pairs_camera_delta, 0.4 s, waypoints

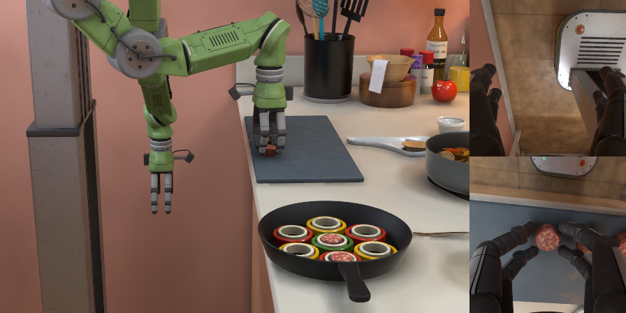R 76 -25 1707, 0 95 31, -17 -31 94, 27, tips 19 -21 147, 18 22 147, -18 22 147, -18 -21 147. L -203 120 2130, 0 95 31, 4 31 -95, 126, tips 18 74 147, 18 -74 147, -18 -74 147, -18 74 147. Base. Camera 1455, 0 -95 -31

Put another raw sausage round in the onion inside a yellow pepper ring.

R: position x=-1 y=+0 z=+0 rotation rx=+0.0 ry=-0.5 rz=+0.1 grip=-7 thumb thumb_x=+0 thumb_y=+5 thumb_z=+0 index index_x=+0 index_y=-4 index_z=+0 middle middle_x=+0 middle_y=-4 middle_z=+0 ring ring_x=+0 ring_y=+4 ring_z=+0 | L: position x=+0 y=+0 z=+0 rotation rx=+0.0 ry=+0.0 rz=+0.1 | base forward=+0 left=+0 turn_left=+0.0
